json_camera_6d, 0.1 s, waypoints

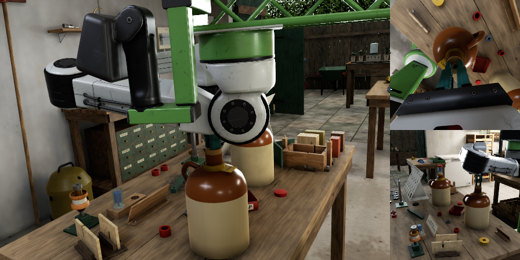R 48 36 912, 7 97 24, -47 -18 86, 15. Base. Camera 551, -8 -97 -24
{"arm": {"position": [0.048, 0.036, 0.912], "rotation": [-0.877, 0.178, -0.446, -0.474, -0.178, 0.862], "gripper": 0.015}, "base": [0.000, 0.000, 0.000]}

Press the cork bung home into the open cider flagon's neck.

{"arm": {"position": [0.048, 0.035, 0.912], "rotation": [-0.882, 0.176, -0.438, -0.466, -0.174, 0.868], "gripper": 0.015}, "base": [0.000, 0.000, 0.000]}
